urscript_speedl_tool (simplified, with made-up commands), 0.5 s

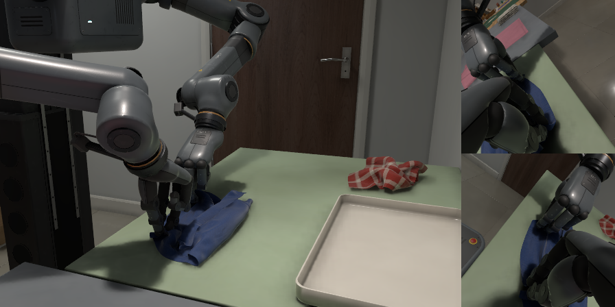R -116 306 681, -3 100 0, 45 1 89, 0, tips 16 37 124, 24 49 124, 6 49 124, -13 41 59. L -81 308 821, -4 100 2, 30 -1 95, 0, tips 18 -45 120, 25 -58 125, 6 -51 123, -14 -43 57. Base. Camera 333, 0 26 97, 100 0 0

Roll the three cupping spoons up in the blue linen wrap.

right: speedl(in_tool([-0.006, 0.001, -0.029, 0.00, 0.09, 0.04]), a=5)
right: rq_move(255)
right: set_thumb([0.000, 0.000, 0.000])
right: set_index([0.000, -0.001, -0.002])
right: set_middle([0.000, 0.000, 0.000])
right: set_ring([0.000, 0.002, -0.004])
left: speedl(in_tool([-0.010, -0.001, -0.033, -0.01, 0.09, -0.04]), a=5)
left: rq_move(255)
left: set_thumb([0.000, -0.002, 0.000])
left: set_index([0.000, 0.002, -0.001])
left: set_middle([0.000, 0.000, 0.000])
left: set_ring([0.000, 0.000, 0.000])
set_base([0.000, 0.000, 0.000])
